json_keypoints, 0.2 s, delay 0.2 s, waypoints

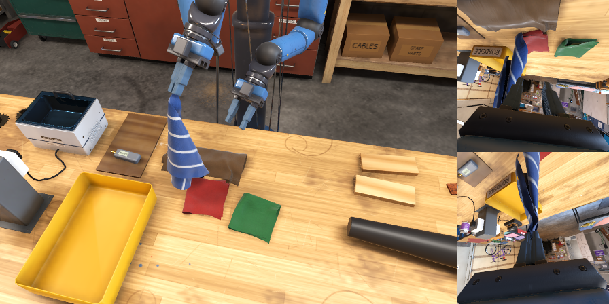R 600 -113 1284, 65 -33 -69, 44 90 -1, 2. L 512 19 1092, 75 -34 -57, 39 92 -3, 39. Camera 1181 131 1799, -61 -13 -78, -16 99 -4
{"right": {"points": [522.3, -73.3, 1366.4, 595.2, -122.5, 1284.0, 605.0, -102.5, 1283.7]}, "left": {"points": [421.5, 59.3, 1160.2, 523.4, 45.7, 1091.5, 500.0, -8.6, 1093.1]}}

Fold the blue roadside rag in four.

{"right": {"points": [537.6, -44.9, 1363.0, 604.4, -105.9, 1283.5, 616.0, -89.6, 1283.3]}, "left": {"points": [425.3, 58.0, 1157.4, 527.4, 24.1, 1098.3, 500.4, -20.0, 1099.5]}}
